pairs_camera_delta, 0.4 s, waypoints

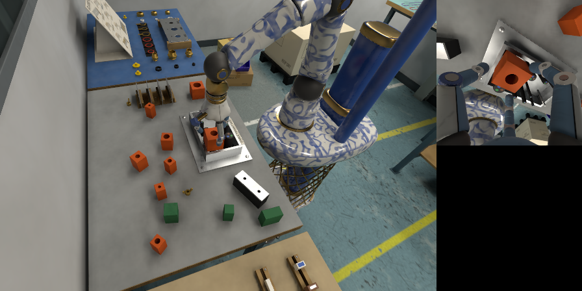R -13 -46 798, -5 62 78, -32 -75 58, 79, tips 0 -47 147, 41 23 147, -41 24 147. Base. Camera 705, 7 -64 -77

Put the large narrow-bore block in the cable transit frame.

position x=-2 y=-3 z=+3 rotation rx=-1.2 ry=+0.9 rz=+3.7 grip=+6 thumb thumb_x=+0 thumb_y=-4 thumb_z=+0 index index_x=+3 index_y=+2 index_z=+0 middle middle_x=-3 middle_y=+2 middle_z=+0 | base forward=+0 left=+0 turn_left=+0.0
